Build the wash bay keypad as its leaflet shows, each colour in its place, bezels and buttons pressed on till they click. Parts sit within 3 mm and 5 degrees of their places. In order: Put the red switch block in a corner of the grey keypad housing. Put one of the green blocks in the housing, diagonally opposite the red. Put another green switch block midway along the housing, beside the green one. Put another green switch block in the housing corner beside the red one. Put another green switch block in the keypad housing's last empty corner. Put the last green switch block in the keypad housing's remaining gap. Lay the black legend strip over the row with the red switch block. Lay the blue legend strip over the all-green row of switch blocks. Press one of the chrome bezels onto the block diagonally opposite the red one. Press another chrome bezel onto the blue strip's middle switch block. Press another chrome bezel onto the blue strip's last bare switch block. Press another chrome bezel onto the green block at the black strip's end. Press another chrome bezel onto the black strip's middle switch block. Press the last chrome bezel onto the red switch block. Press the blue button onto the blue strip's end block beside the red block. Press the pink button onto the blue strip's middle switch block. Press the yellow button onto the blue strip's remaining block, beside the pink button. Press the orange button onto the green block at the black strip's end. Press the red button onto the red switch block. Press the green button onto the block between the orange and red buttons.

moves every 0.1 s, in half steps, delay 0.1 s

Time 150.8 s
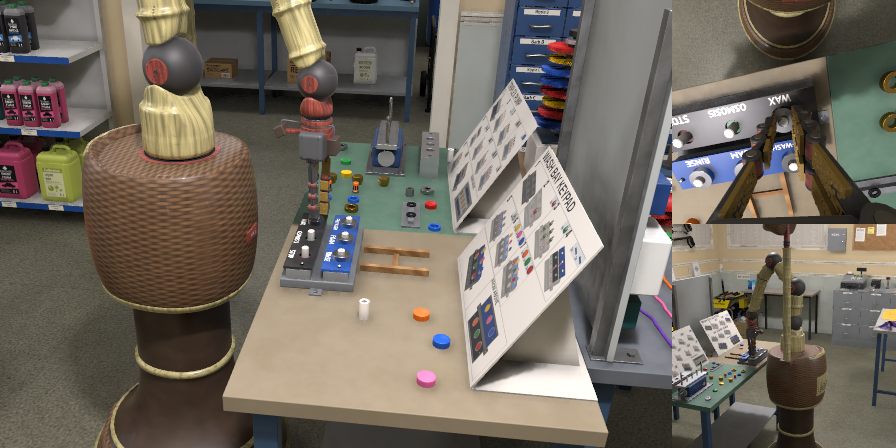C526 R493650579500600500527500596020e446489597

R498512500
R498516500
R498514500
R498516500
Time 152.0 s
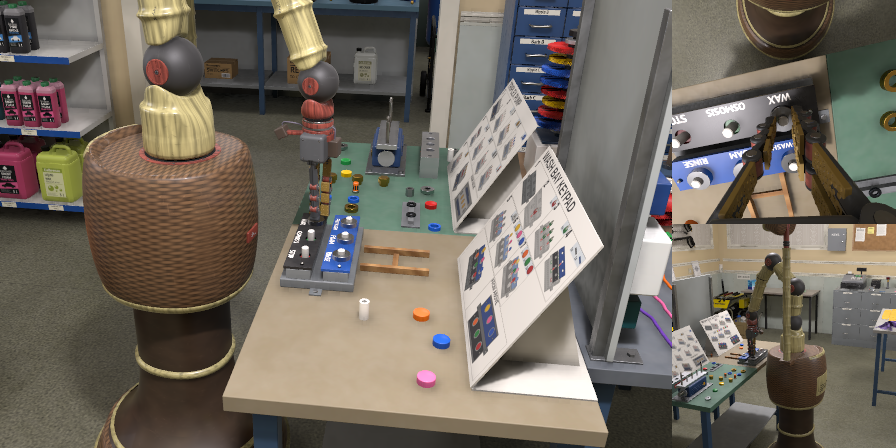C526 R493651579500600500527500596020e447490597

hold
hold
hold
hold
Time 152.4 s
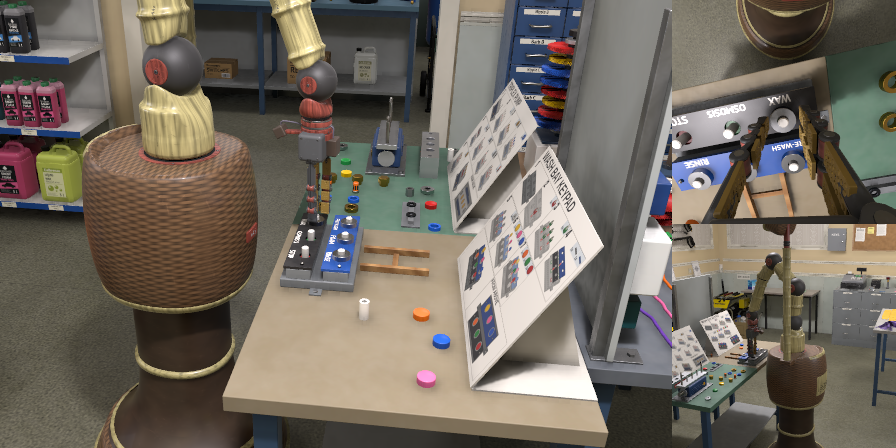C526 R493651579500600500527500596043e447490597

R498498500
R498506500
R498514500500500500460
R498512500500500500460
R498504500500500500460
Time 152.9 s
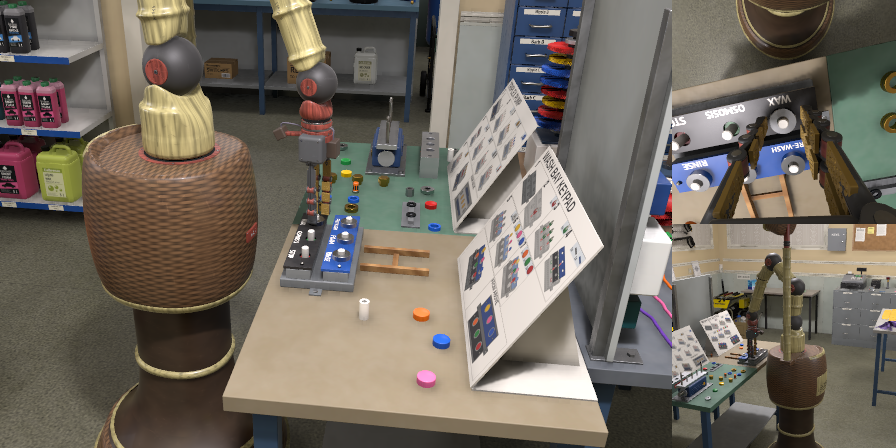C526 R493652579500600500527500596043e448490596

hold
R496498499500500500460
R496498501500500500463
hold
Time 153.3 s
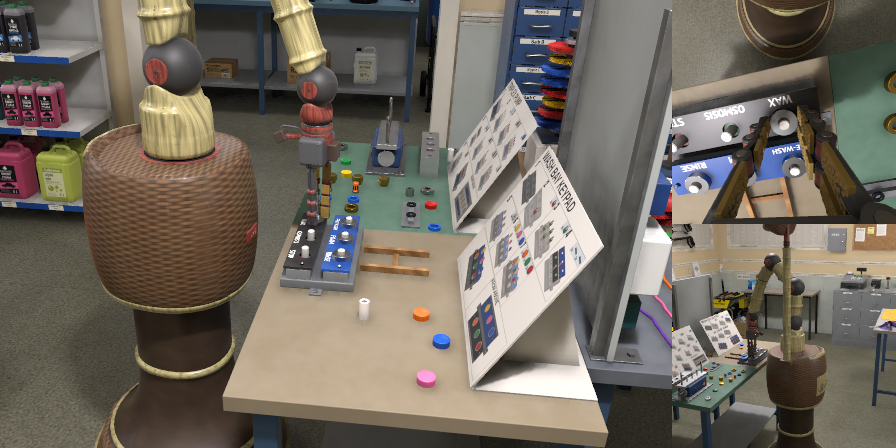C526 R493653579500600500527500596035e449491596

hold
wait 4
R498494501
R498492501
hold
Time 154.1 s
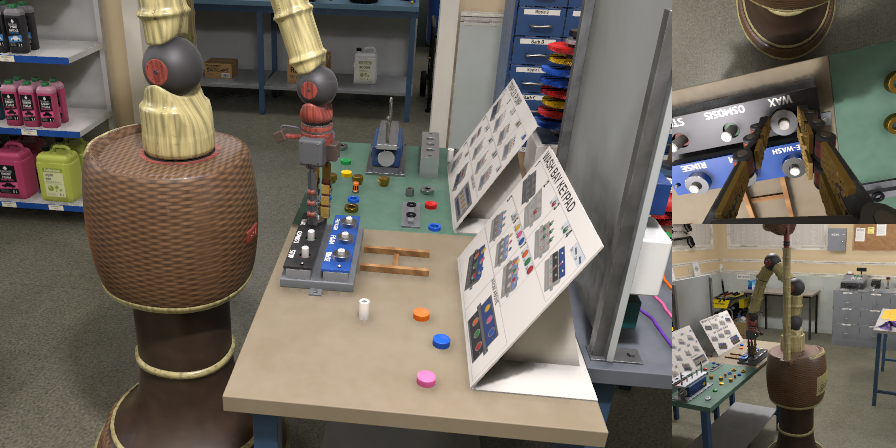C526 R493653579500600500527500596034e449491596

hold
R498492501500500500510
R498492501500500500507
hold
hold
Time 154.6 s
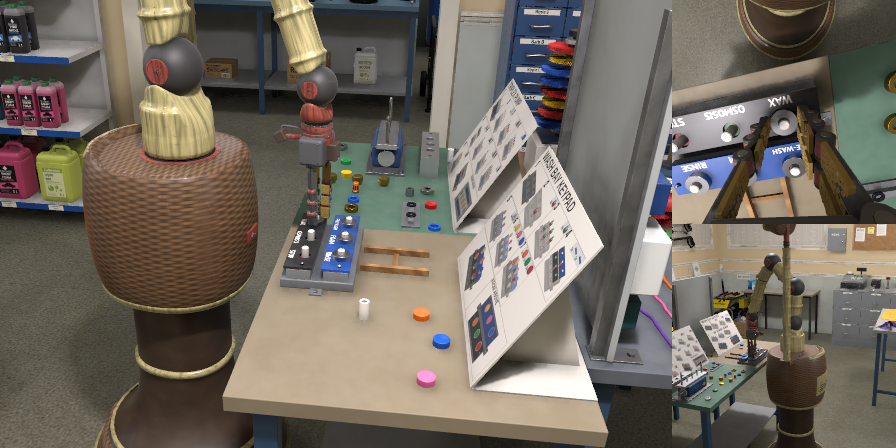C526 R493653579500600500527500596034e449491596

hold
hold
hold
hold
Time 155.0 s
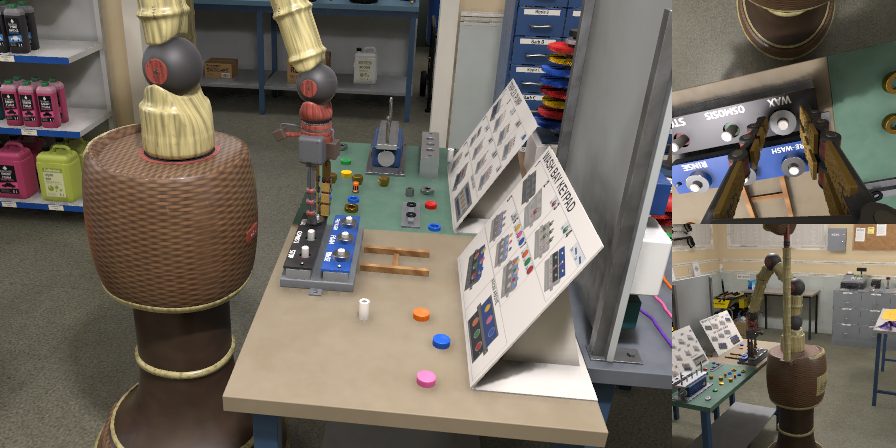C526 R493652579500600500527500596041e448490597

hold
R498480500
R500462502500498500506
R516448518
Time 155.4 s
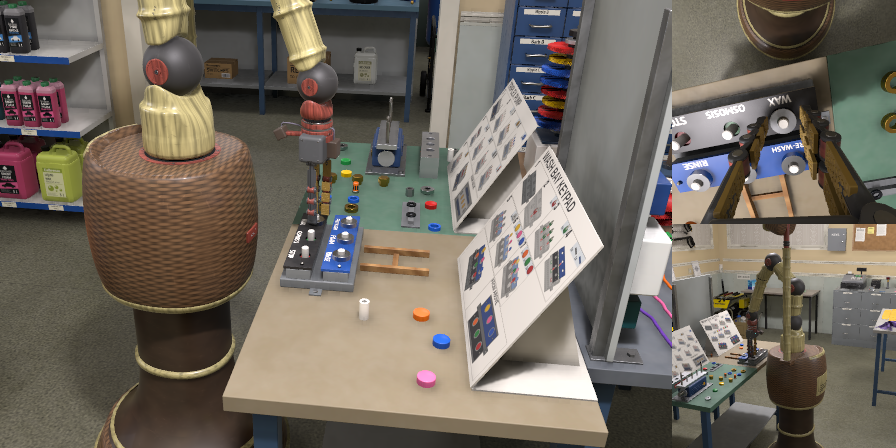C526 R493650579500600500527500596041e447490597

R534452537500496500500
R556472557500492500500
R569494571500490500500
R575508579502490500500
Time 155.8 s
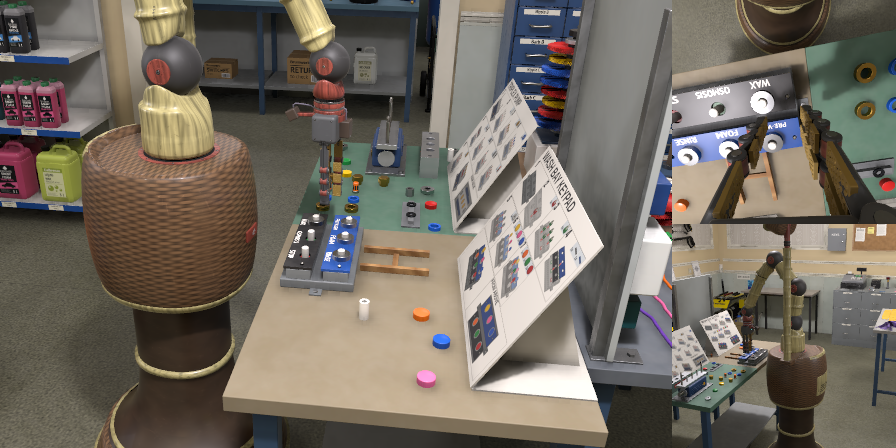C526 R501643587500600499523501597046e444487601

R577508579502490500500
R577506579502490499500
R577506579502490499500
R575508579502490499500
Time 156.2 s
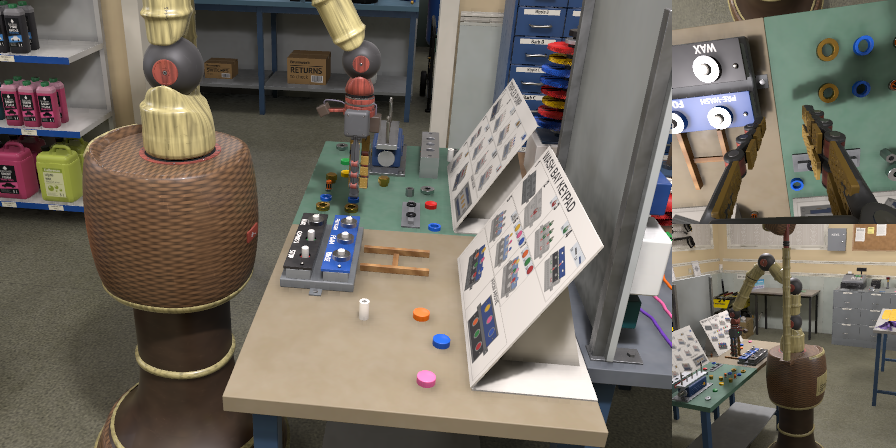C526 R517645604499600499517501599047e455490607

R577510579502490499500
R575510579502490499500
R577508579502490499500
R577508579502490499500
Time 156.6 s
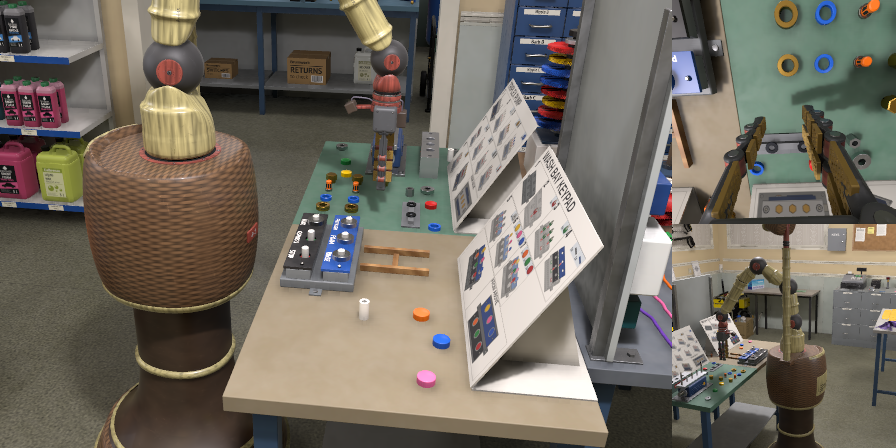C526 R532647620499600499510501599047e466495614

R577508579503490497500
R575508579503490497500
R575506579502490499500
R574508576502492499500
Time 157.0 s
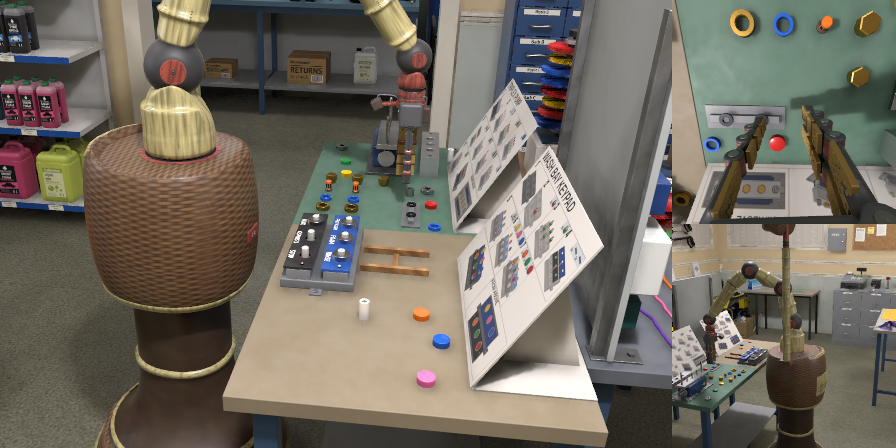C526 R548649636500600499503501600047e476502622

R569508571502492499500
R554506557500494498500
R538502538500494498500
R518498519
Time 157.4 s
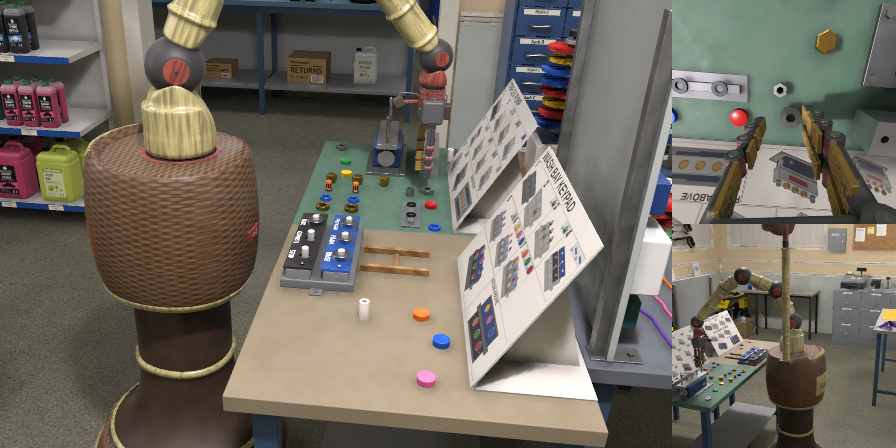C526 R561651649499600499498501600047e486510629

hold
hold
hold
hold
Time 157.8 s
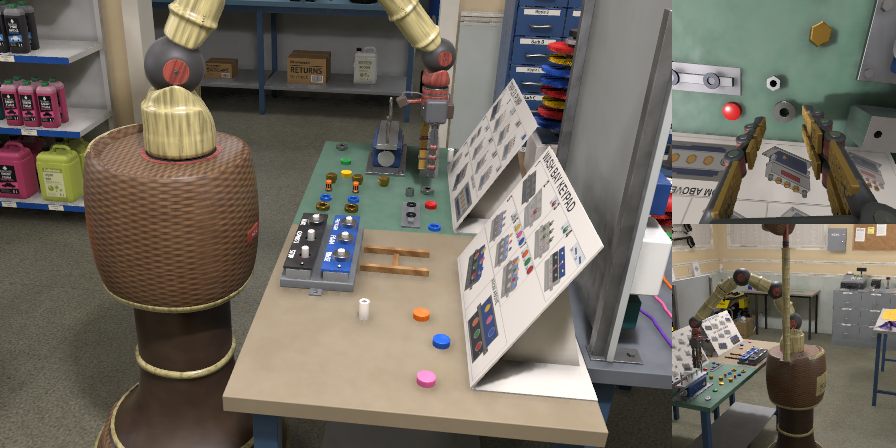C526 R562651650500600500497500600047e487511630

R500522500
R500546500
R498558500
R500548500500500498460
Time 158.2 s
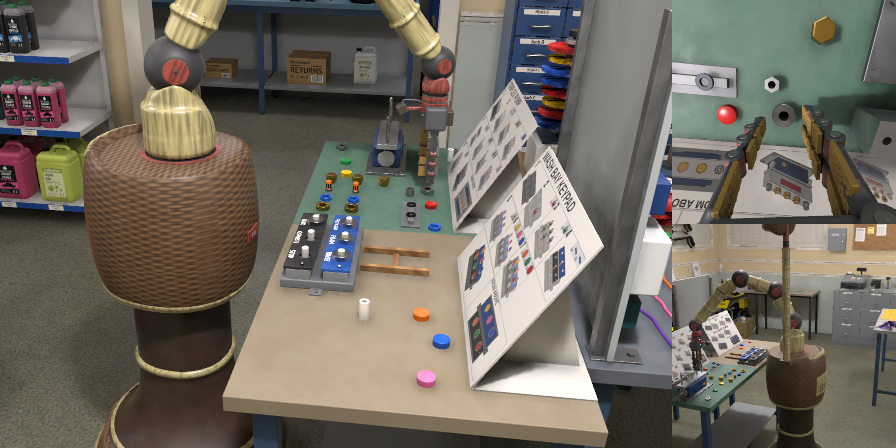C526 R563657651500600500497500600047e489514631

R498528500500500498460
R496510499500500498460
hold
hold
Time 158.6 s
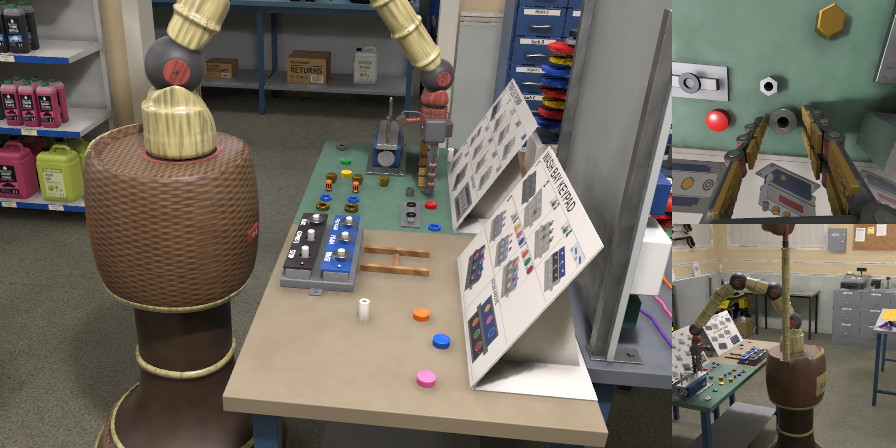C526 R563663651500600500497500600044e492518632

R499496498500500500460
hold
hold
hold
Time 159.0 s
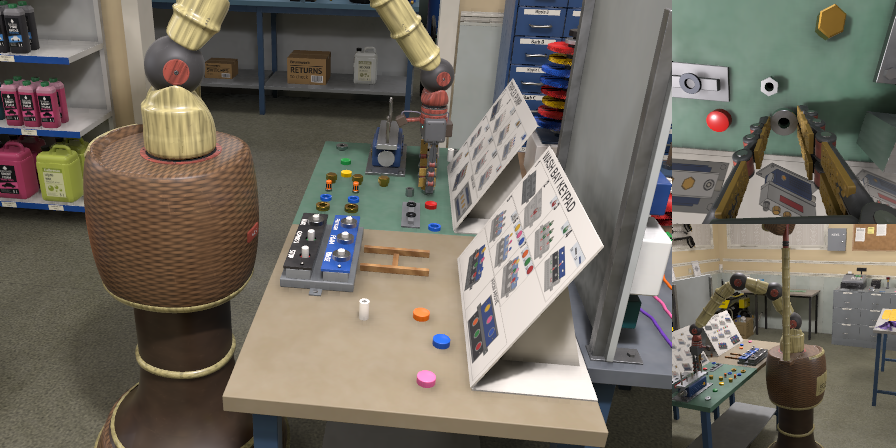C526 R563663651500600500497500600034e492518632

hold
hold
R498480500
R497460497
R492432492
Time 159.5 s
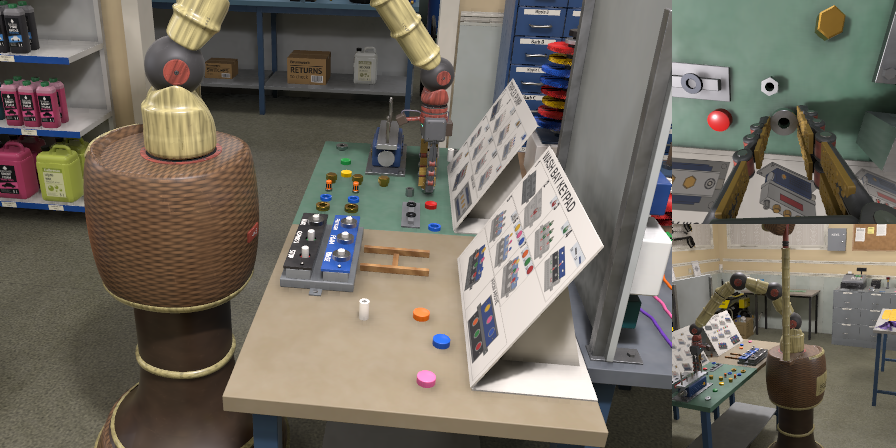C526 R563661651500600500497500600034e492517632

R479420478
R462430453
R442456428
R429478412
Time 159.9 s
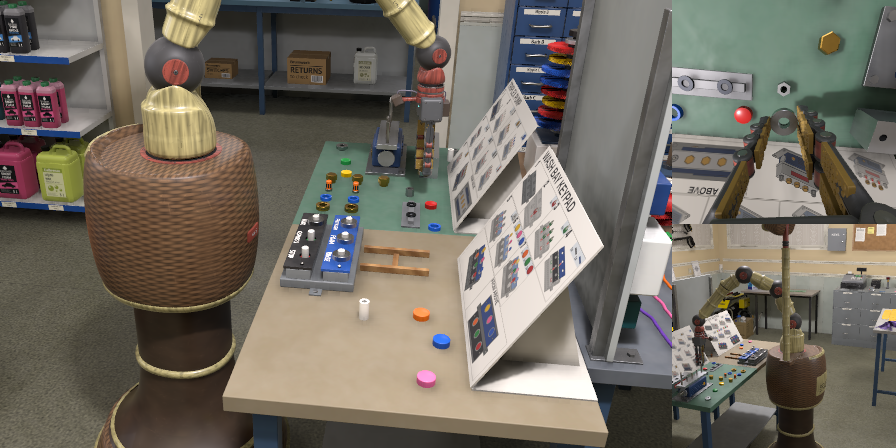C526 R558648645501600500497500600034e484508628

R428484410
R427488412
R429490412
R427490412
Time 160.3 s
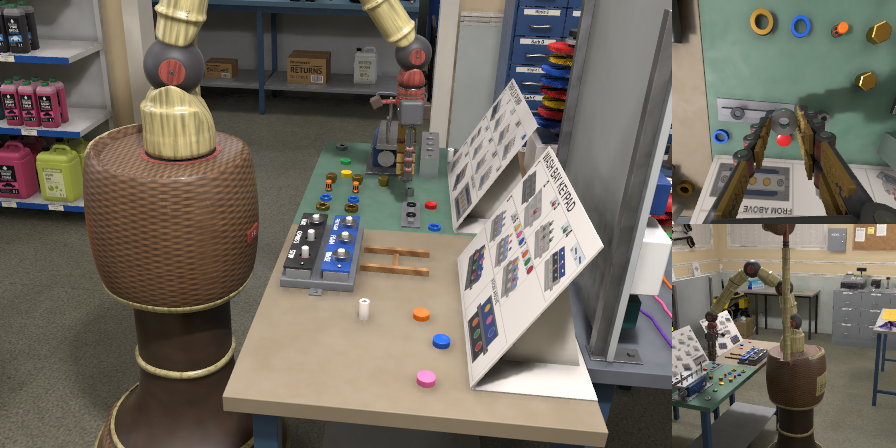C526 R544646627501600500497500600034e474500619

R427490412
R427488412
R427488412
R428488410
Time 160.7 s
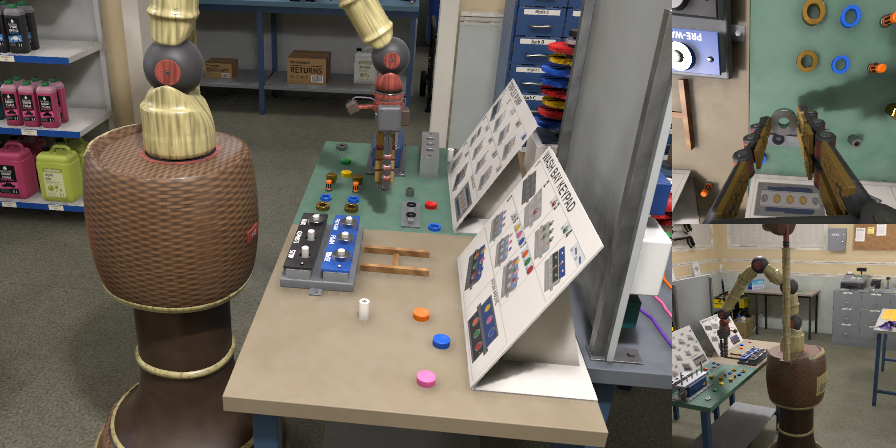C526 R530644609501600501497499600034e464494611

R428488410
R428488410
R427490412
R427490412
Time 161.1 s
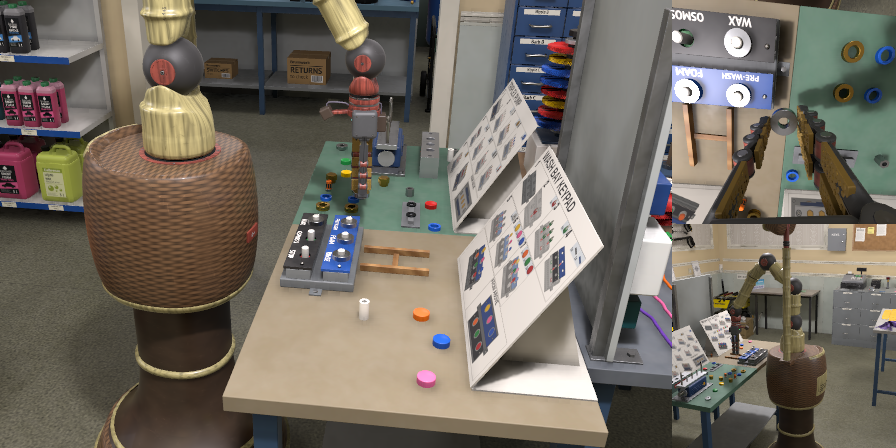C526 R516642592501600501497499600034e454490603

R428490410
R428488410
R428490410
R433494415
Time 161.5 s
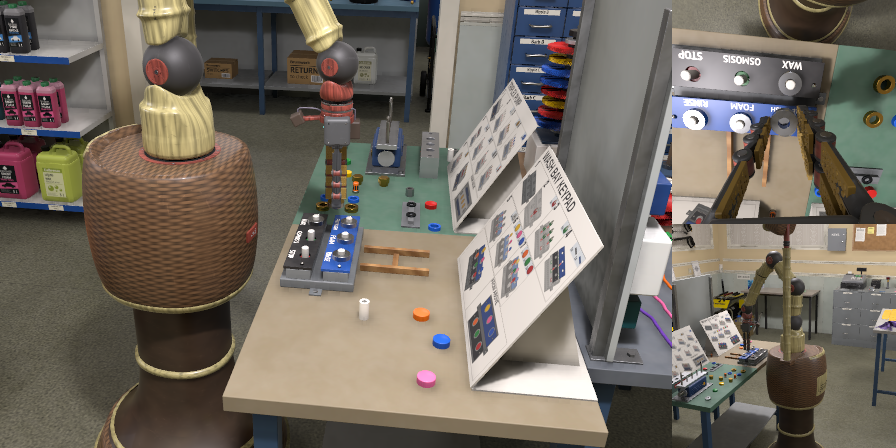C526 R502641574501600501497499600034e445487598

R439502423
R457518448
R478530474
R494526492
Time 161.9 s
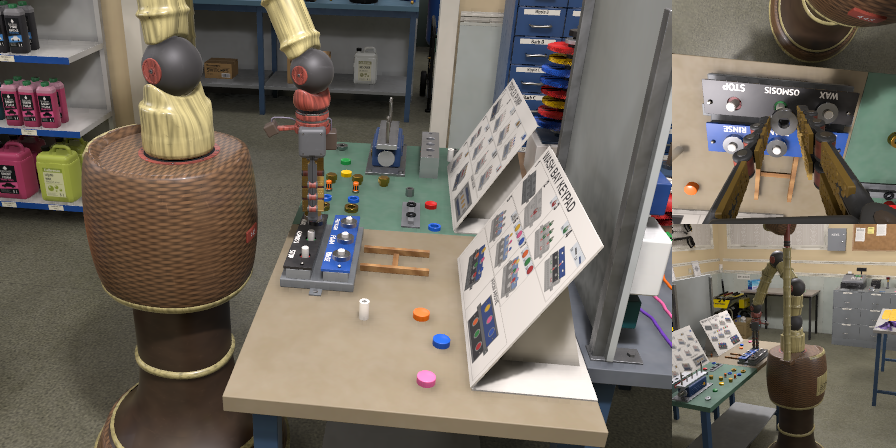C526 R491643561501600501497499600034e441487593

hold
hold
hold
hold
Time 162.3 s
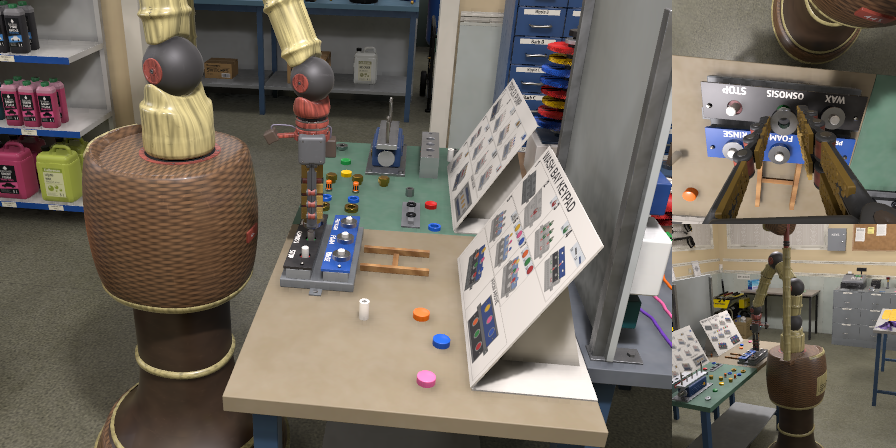C526 R491645561500600500497500600034e443488591

hold
hold
R498500500
R496504499
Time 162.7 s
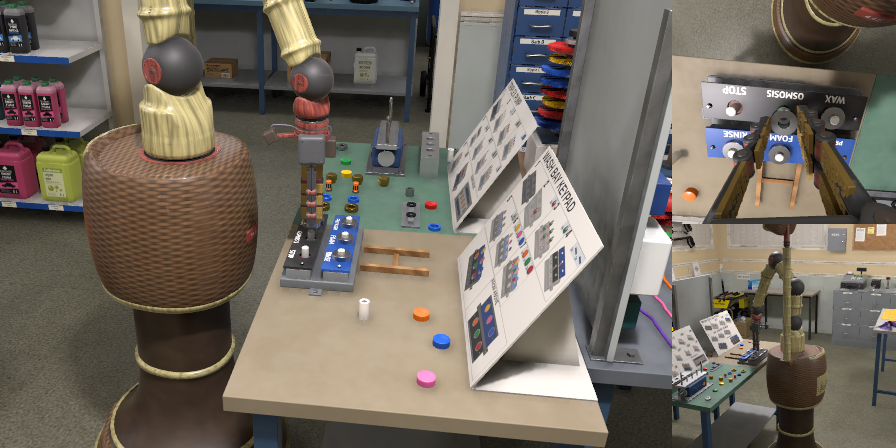C526 R491645561500600500497500600034e443488591

R496510499
R498514500
R498518500
R498520501
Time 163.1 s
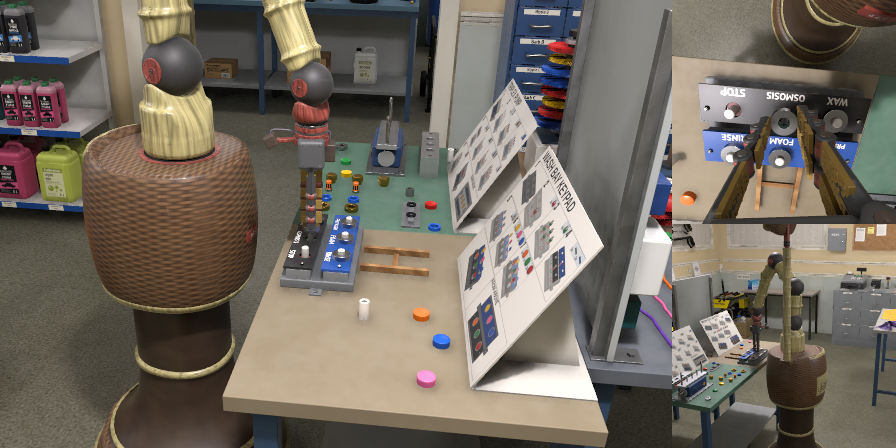C526 R491648560500600500497500600034e445489590

R498522501
R498520501
R498512500
hold
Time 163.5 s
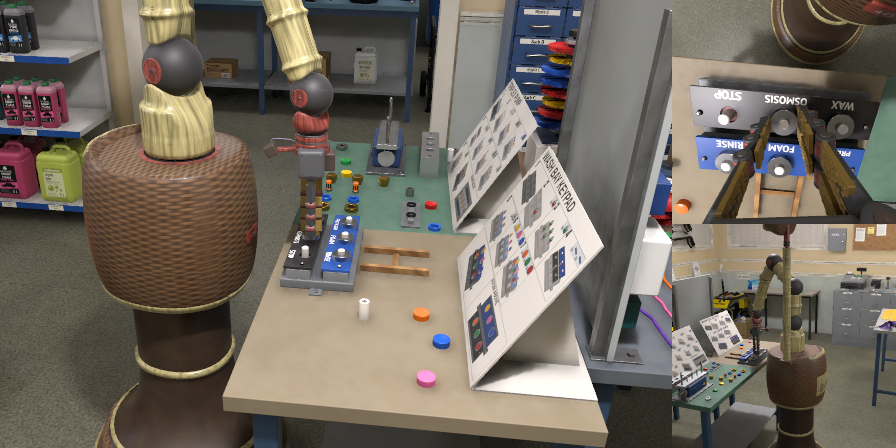C526 R491653560500600500497500600034e448492588

hold
R498502501500500498510
R498500501500500498507
hold
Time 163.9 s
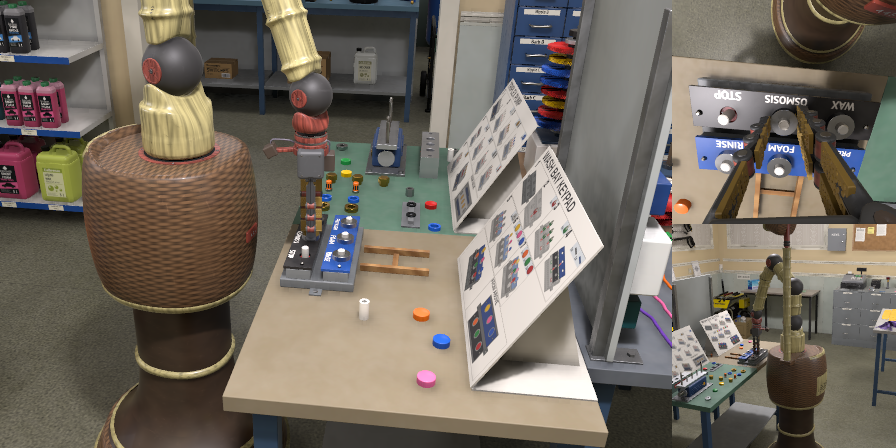C526 R491653560501600500497500600034e448492588

hold
hold
R500500500
hold
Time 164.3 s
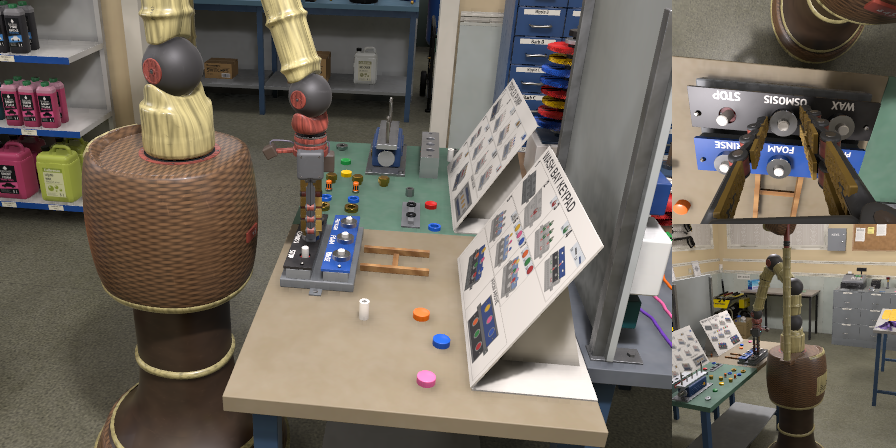C526 R491653561501600500497500600041e448492588

hold
R498490501
R498480501501500502500
R498478500501500502479
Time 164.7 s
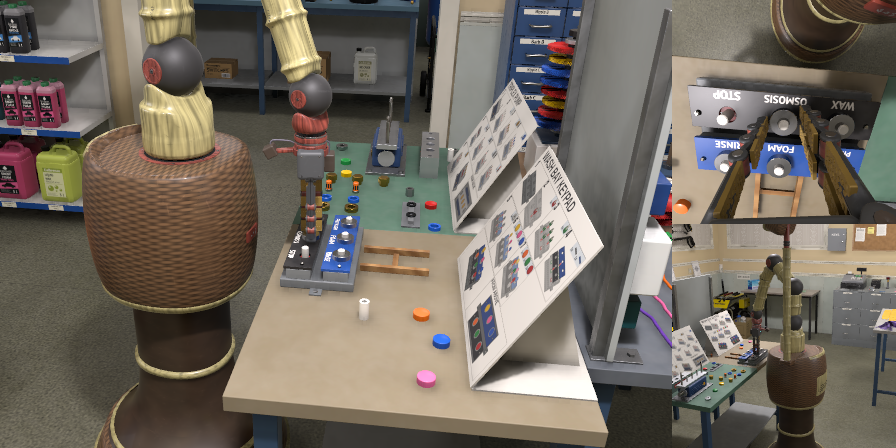C526 R491652561501600500497500600041e448492588

R499486498500500500500
hold
hold
hold
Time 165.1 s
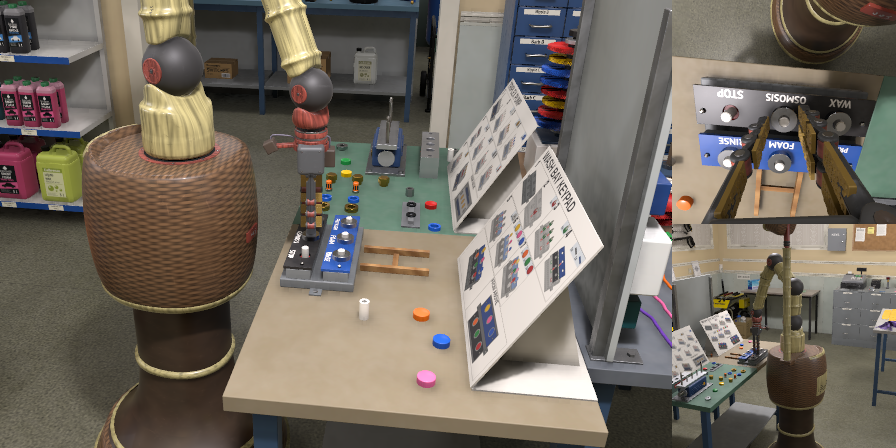C526 R491650560500600500497500600034e447491588

hold
hold
hold
R498500501
R498508501
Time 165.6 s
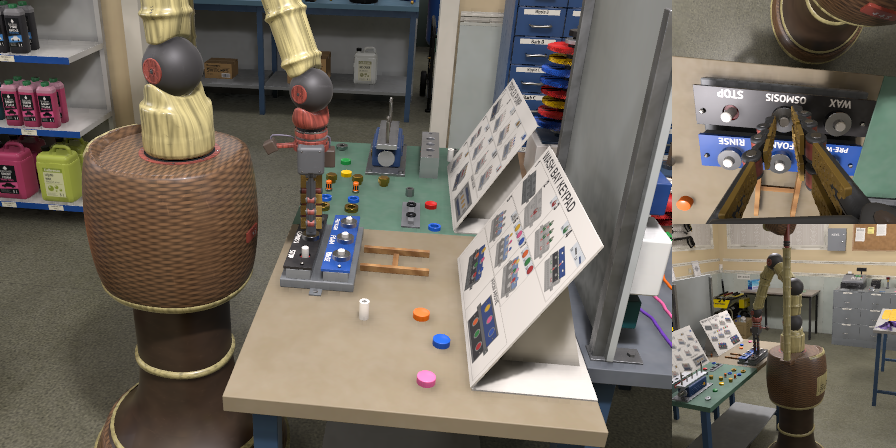C526 R491650560500600500497500600020e447491588

R498516500
R500516500
R500516500
R500518500
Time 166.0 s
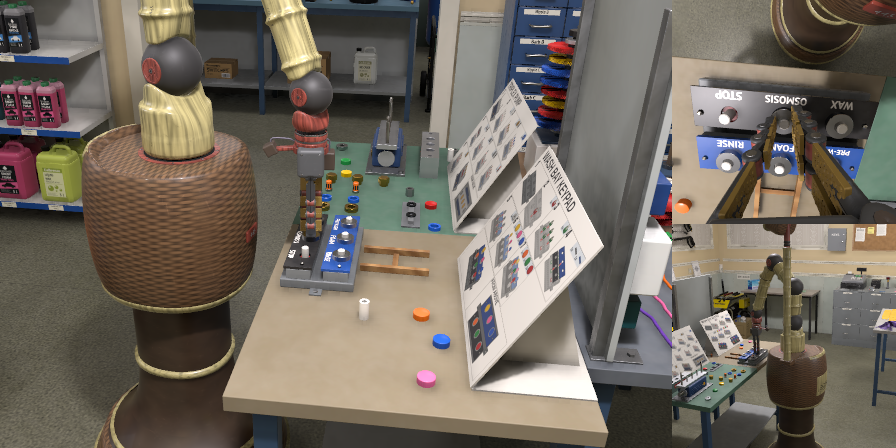C526 R491652560500600500497500600020e448492588

R500520500
hold
hold
R500504502
R500492502500500500523
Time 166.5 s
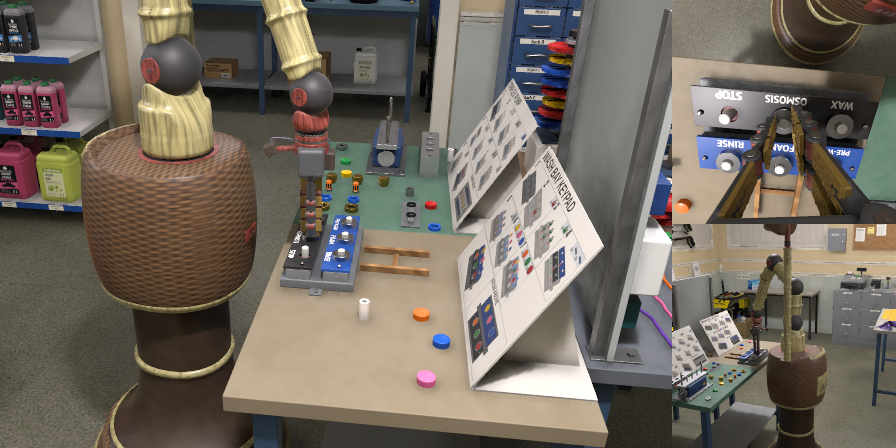C526 R491652560500600500497500600020e449492587

R500488500
hold
hold
hold
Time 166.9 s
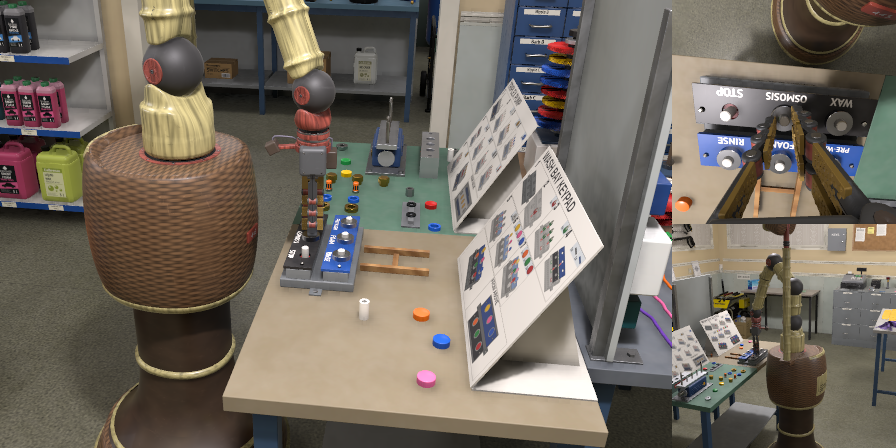C526 R491651560500600500497500600020e447491588

hold
hold
hold
R498498501
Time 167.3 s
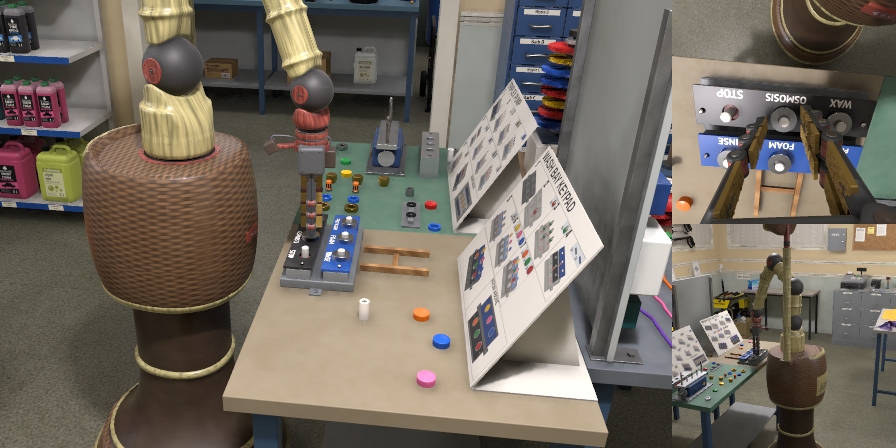C526 R491651560500600500497500600043e447491588

R498506501
R498514501500500500460
R498512500500500500460
R498504500500500500460
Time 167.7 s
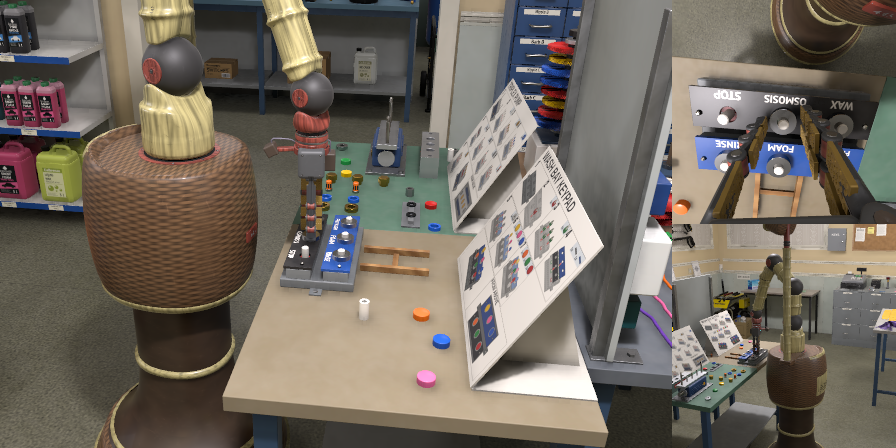C526 R491653561500600500497500600043e448492588

hold
R496498501500500498461
hold
R498498501500500500500
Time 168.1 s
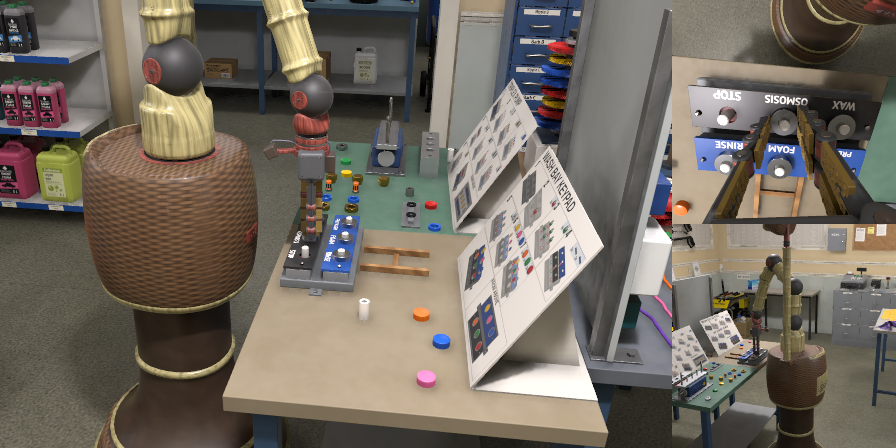C526 R491653560501600500497500600034e449492587

hold
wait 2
R498494501
R498492501
hold
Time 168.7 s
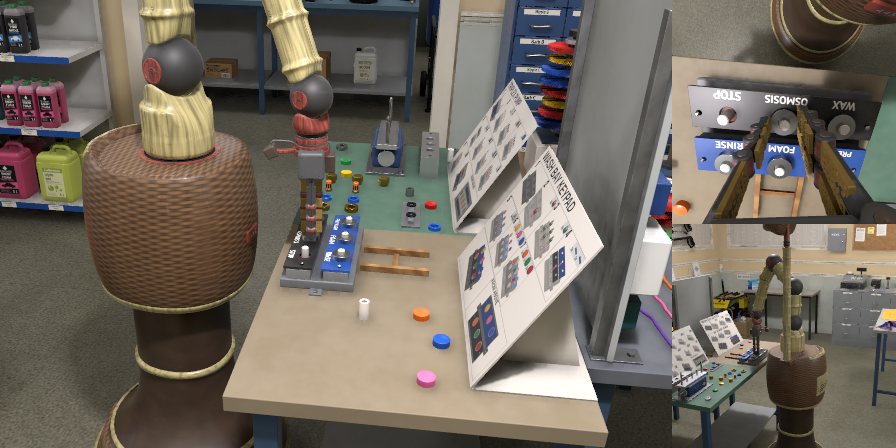C526 R491653560500600500497500600034e449492587

hold
R498490501500500500510
R498490501500500500507
hold
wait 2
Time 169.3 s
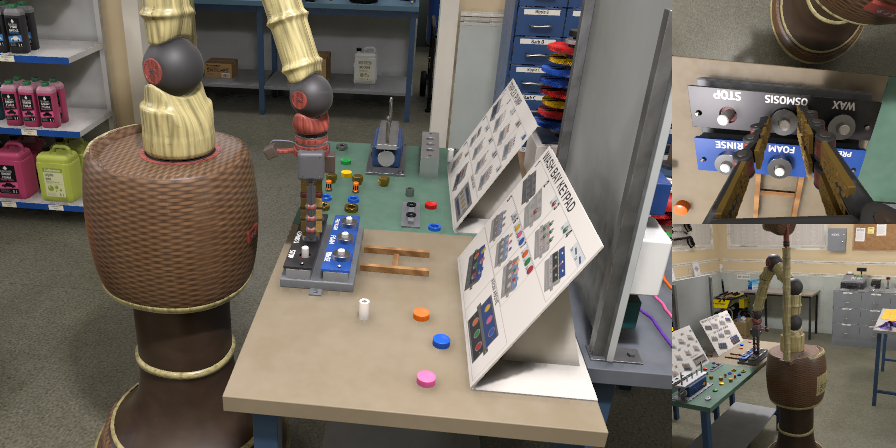C526 R491653560500600500497500600034e448492587

hold
hold
hold
hold
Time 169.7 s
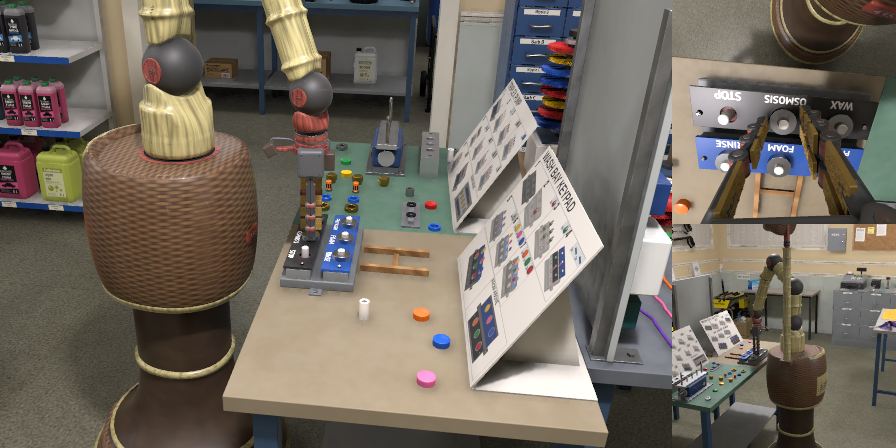C526 R491652560500600500497500600041e448492588

hold
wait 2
R498480500
R499460506500500500506
R502448532
